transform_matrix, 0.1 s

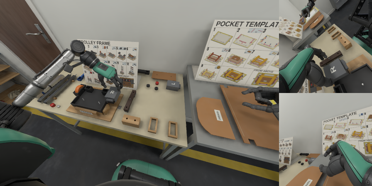R 471 -322 945, 25 84 -47, 90 -2 44, 17, tips 15 24 124, 15 69 126, 7 43 74, -10 40 66, -21 39 60. L 460 268 895, 1 -1 -100, 0 100 -1, 71, tips 15 -4 124, 24 -89 126, 6 -90 125, -10 -40 66, -22 -39 59. Base. Head 14 40. Camera 155 21 1252, 63 19 -76, 24 -97 -4
right matrix: -0.361 0.898 0.252 0.471 0.536 -0.021 0.844 -0.322 0.763 0.439 -0.474 0.945; gripper: 0.017; thumb: 0.015 0.024 0.124; index: 0.015 0.069 0.126; middle: 0.007 0.043 0.074; ring: -0.010 0.040 0.066; little: -0.021 0.039 0.060
left matrix: -1.000 0.001 0.007 0.460 0.001 1.000 -0.014 0.268 -0.007 -0.014 -1.000 0.895; gripper: 0.071; thumb: 0.015 -0.004 0.124; index: 0.024 -0.089 0.126; middle: 0.006 -0.090 0.125; ring: -0.010 -0.040 0.066; little: -0.022 -0.039 0.059
base: 0.000 0.000 0.000
head: 0.249 0.692

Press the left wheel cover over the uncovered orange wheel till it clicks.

right matrix: -0.360 0.898 0.252 0.471 0.536 -0.021 0.844 -0.322 0.763 0.439 -0.474 0.945; index: 0.015 0.069 0.125; middle: 0.006 0.043 0.074; little: -0.021 0.039 0.059
left matrix: -0.992 -0.130 0.009 0.477 -0.130 0.991 -0.013 0.236 -0.007 -0.014 -1.000 0.909; gripper: 0.076; thumb: 0.015 -0.001 0.124; index: 0.024 -0.092 0.126; middle: 0.006 -0.093 0.125; ring: -0.010 -0.041 0.066; little: -0.021 -0.039 0.059
